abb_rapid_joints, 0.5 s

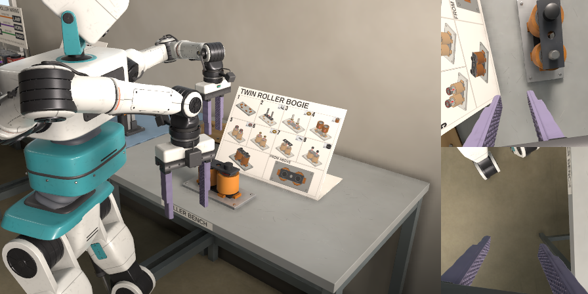R joints 119 32 -117 108 -69 73 -75, 421 -128 967, 0 0 -100, 61 79 0, 83. L joints -28 90 38 130 -83 97 18, 313 372 967, 1 -1 -100, -38 -93 1, 44. Torso joints 354. Base. Camera 779 -967 1519, -29 87 -40, 95 32 1
T_ROB_R: MoveAbsJ [119.3,31.7,-116.8,108.0,-68.8,73.4,-75.2], vmax, fine, tool0;
T_ROB_R: g_MoveTo 83.0;
T_ROB_L: MoveAbsJ [-28.1,90.5,38.2,129.5,-83.1,96.8,18.0], vmax, fine, tool0;
T_ROB_L: g_MoveTo 44.1;
Set_torso [354.0];
Set_base [0.0,0.0,0.0];

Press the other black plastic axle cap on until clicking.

T_ROB_R: MoveAbsJ [119.4,31.6,-116.8,108.0,-68.8,73.4,-75.1], vmax, fine, tool0;
T_ROB_L: MoveAbsJ [-44.0,64.4,64.2,126.0,-95.6,114.3,-8.6], vmax, fine, tool0;
Set_base [0.0,-0.1,0.0];
